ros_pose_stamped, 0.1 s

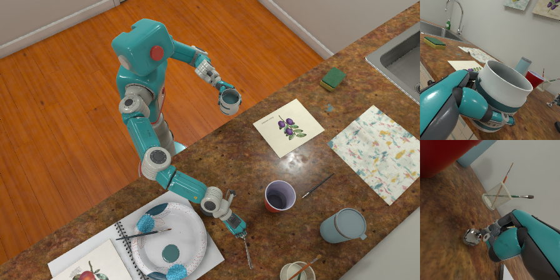R 466 -462 36, 29 -18 -94, 80 -49 34, 0, tips 14 29 53, 11 31 82, 4 29 50, -7 27 44, -15 26 40. L 361 -32 115, 25 -95 -19, -97 -26 0, 63, tips 10 8 81, 12 -69 82, 2 -67 84, -9 -68 81, -19 -69 67. Camera 391 -631 1028, -7 43 -90, 99 17 0
right_pose: {position: {x: 0.4662, y: -0.4618, z: 0.0359}, orientation: {x: 0.860, y: 0.480, z: 0.084, w: 0.151}}
right_gripper: {position: 0.0000}
right_thumb: {thumb_x: 0.0140, thumb_y: 0.0289, thumb_z: 0.0534}
right_index: {index_x: 0.0113, index_y: 0.0315, index_z: 0.0822}
right_middle: {middle_x: 0.0037, middle_y: 0.0289, middle_z: 0.0496}
right_ring: {ring_x: -0.0070, ring_y: 0.0266, ring_z: 0.0438}
right_little: {little_x: -0.0151, little_y: 0.0256, little_z: 0.0400}
left_pose: {position: {x: 0.3606, y: -0.0317, z: 0.1146}, orientation: {x: 0.613, y: -0.469, z: 0.504, w: 0.387}}
left_gripper: {position: 0.0634}
left_thumb: {thumb_x: 0.0096, thumb_y: 0.0076, thumb_z: 0.0811}
left_index: {index_x: 0.0123, index_y: -0.0695, index_z: 0.0819}
left_middle: {middle_x: 0.0023, middle_y: -0.0668, middle_z: 0.0841}
left_ring: {ring_x: -0.0090, ring_y: -0.0679, ring_z: 0.0814}
left_little: {little_x: -0.0188, little_y: -0.0689, little_z: 0.0665}

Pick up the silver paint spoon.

right_pose: {position: {x: 0.4665, y: -0.4616, z: 0.0359}, orientation: {x: 0.860, y: 0.479, z: 0.085, w: 0.153}}
right_thumb: {thumb_x: 0.0140, thumb_y: 0.0289, thumb_z: 0.0535}
right_index: {index_x: 0.0112, index_y: 0.0315, index_z: 0.0824}
right_middle: {middle_x: 0.0037, middle_y: 0.0283, middle_z: 0.0503}
right_ring: {ring_x: -0.0068, ring_y: 0.0264, ring_z: 0.0442}
right_little: {little_x: -0.0150, little_y: 0.0256, little_z: 0.0399}
left_pose: {position: {x: 0.3657, y: -0.0121, z: 0.1170}, orientation: {x: 0.627, y: -0.450, z: 0.516, w: 0.372}}
left_gripper: {position: 0.0511}
left_thumb: {thumb_x: 0.0113, thumb_y: -0.0376, thumb_z: 0.0771}
left_index: {index_x: 0.0121, index_y: -0.0465, index_z: 0.0850}
left_middle: {middle_x: 0.0033, middle_y: -0.0480, middle_z: 0.0830}
left_ring: {ring_x: -0.0079, ring_y: -0.0553, ring_z: 0.0830}
left_little: {little_x: -0.0189, little_y: -0.0689, little_z: 0.0665}
